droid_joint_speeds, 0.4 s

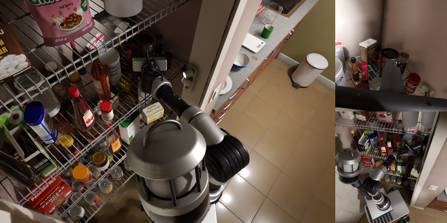R joints -18 -4 17 107 -73 29 -98, 568 238 577, 94 9 -32, 10 -100 0, 0. Torso joints 291. Camera -187 204 1248, 54 -7 -84, 0 -100 8

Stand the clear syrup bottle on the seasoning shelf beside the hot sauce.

[-0.02, -0.07, 0.00, 0.07, 0.12, -0.01, -0.08, 1.00, 0.000]
